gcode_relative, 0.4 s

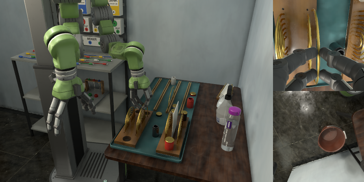R 202 -536 275, 0 0 -100, 48 88 0, 126, tips 18 -74 147, 18 74 147, -18 74 147, -18 -74 147. L 386 -197 148, 15 -3 -99, 97 -17 16, 0, tips 18 8 148, 18 -8 148, -18 -8 148, -18 8 147. Base. Camera 511 -1138 698, -14 88 -45, 99 16 -1

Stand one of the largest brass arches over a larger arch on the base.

T2 G91 G1 X-7.6 Y2.8 Z-0.1 A0.7 B-0.2 C0.0 S0.2
